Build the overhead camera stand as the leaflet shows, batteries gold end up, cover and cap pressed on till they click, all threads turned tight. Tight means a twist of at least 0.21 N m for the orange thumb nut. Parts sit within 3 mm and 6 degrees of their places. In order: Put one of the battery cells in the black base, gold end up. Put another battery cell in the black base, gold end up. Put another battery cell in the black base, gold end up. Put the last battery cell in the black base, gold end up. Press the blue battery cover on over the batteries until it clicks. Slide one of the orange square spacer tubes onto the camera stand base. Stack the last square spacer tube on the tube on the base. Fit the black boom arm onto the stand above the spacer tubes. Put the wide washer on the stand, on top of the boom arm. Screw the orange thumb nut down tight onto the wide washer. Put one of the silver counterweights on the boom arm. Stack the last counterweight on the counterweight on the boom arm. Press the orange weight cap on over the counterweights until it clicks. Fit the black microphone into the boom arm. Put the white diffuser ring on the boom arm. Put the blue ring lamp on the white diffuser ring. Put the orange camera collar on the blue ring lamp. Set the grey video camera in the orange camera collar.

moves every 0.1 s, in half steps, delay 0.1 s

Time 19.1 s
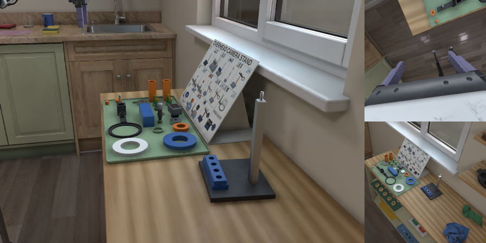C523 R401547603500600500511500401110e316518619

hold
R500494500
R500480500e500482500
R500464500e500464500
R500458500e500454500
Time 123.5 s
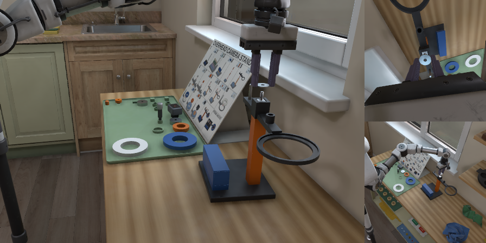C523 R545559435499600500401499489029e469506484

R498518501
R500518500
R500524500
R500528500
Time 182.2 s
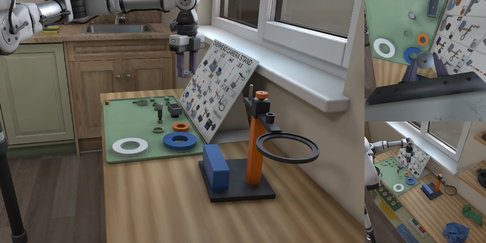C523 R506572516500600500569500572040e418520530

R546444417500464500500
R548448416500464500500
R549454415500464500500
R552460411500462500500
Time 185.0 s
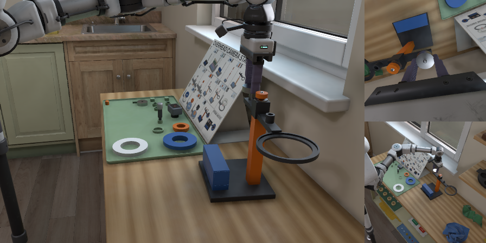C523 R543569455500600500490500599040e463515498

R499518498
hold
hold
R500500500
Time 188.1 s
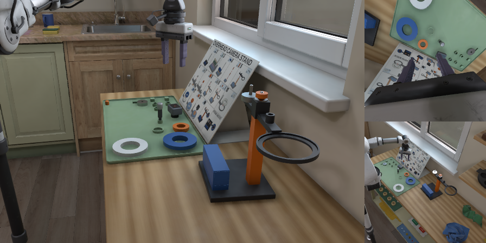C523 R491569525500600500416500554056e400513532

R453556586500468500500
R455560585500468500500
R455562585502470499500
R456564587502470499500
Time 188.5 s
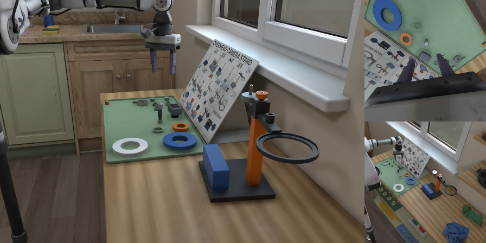C523 R482581542500600500406500534056e391518534

R456564587502468499500
R458564586500468500500
R458562586500470500500
R457562584500470500500
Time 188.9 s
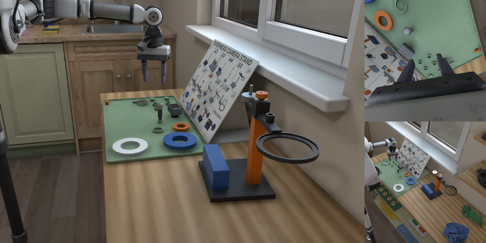C523 R474593558500600500401500515056e387523534

R455562585502468499500
R455564585503468501500
R459562583501470502500
R463560575500474500500
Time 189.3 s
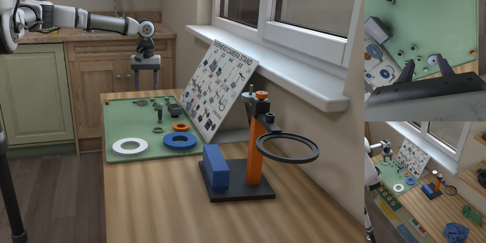C523 R464607577500600500400500491056e385532534

R474554555502480499500
R483546531502488499500
R496528512
hold
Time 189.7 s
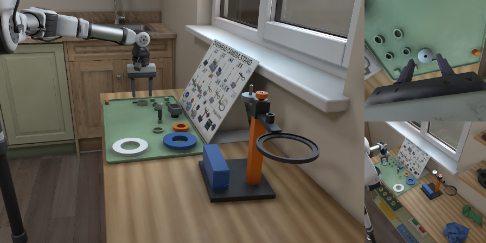C523 R460616585500600500402500481056e387537534

hold
hold
hold
R500516500
R500532500
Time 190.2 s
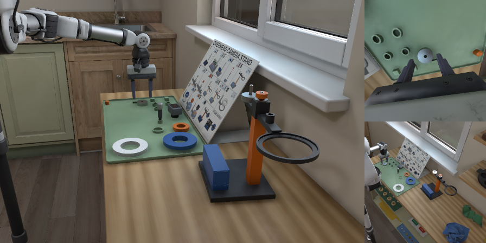C523 R460616585500600500402500481056e387538534

R499540498
R500532500
R500518500
hold
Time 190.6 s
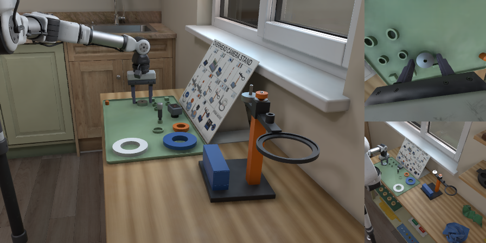C523 R460623585500600500402500481056e388542534

R500500500
R500500500500500500460
R500500500500500500460
R500500500500500500460
hold
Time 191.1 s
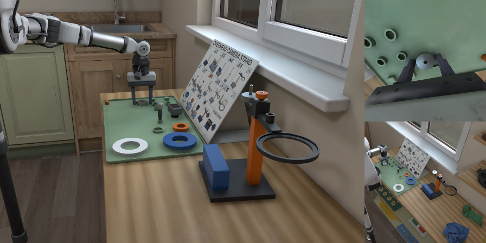C523 R460624585500600500402500481055e388542534

R498500501500500500460
R500500500500500500490
R500500500500500500490
R500500500500500500490
R500496500
R500480500
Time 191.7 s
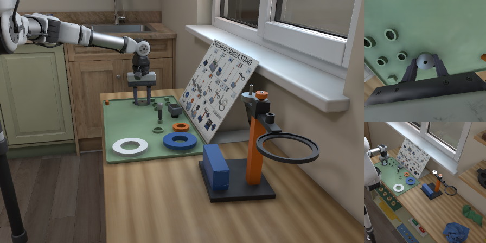C523 R460624585500600500402500481040e388542534

R500458500e492484502
R504430495e490470503
R510410485e488458503
R521402469
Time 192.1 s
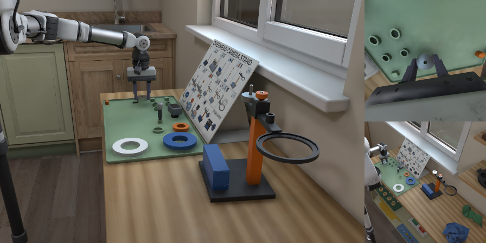C523 R460614584500600500402500481040e386536534

R530408452
R541422436
R548434425498502501500
R553446417
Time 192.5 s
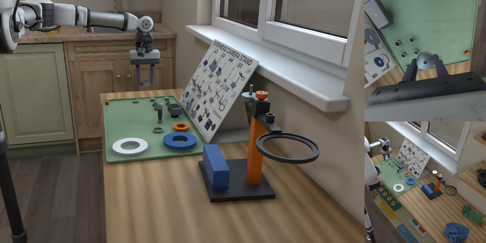C523 R467596574500600500402501481040e386527534

R555448416500502500500
R557450415500502500500
R555450416
R555450416
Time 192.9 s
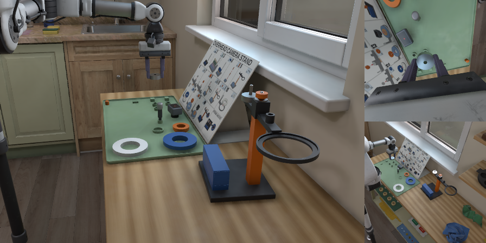C523 R478586557500600500402500483040e391520534

R555448416500502500500
R554450414
R555450416500502500500
R554450414
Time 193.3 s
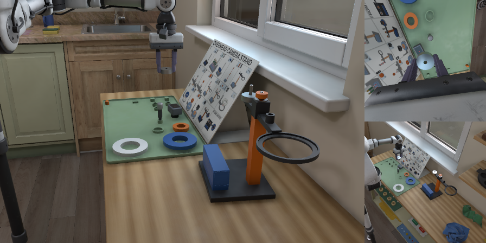C523 R489576540500600500401500484040e400514533

R555452416498502501500
R555454413
R557458412499502498500
R556460411
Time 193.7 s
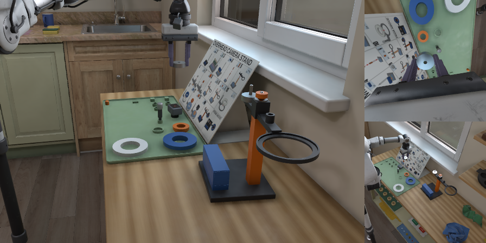C523 R499568525499600500401499485040e409510531

R556462411500502500500
R556466411
R558470410500502500500e574492468
R557472408e572492464
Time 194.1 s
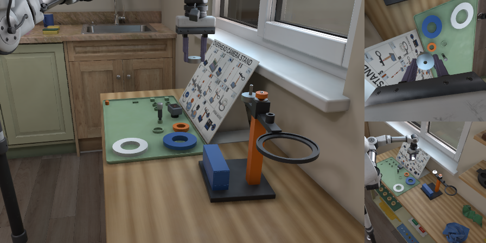C523 R512560504499600500401499486040e426505524

R558474405500502500500
R559476407500502500500
R559480407
R558482405499502498500
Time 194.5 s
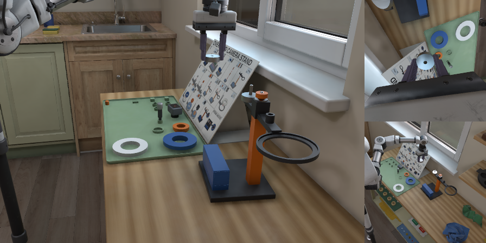C523 R524555485499600500401499487040e441503515

R558482405
R558482405500502500500
R557484408500502500500
R550500416
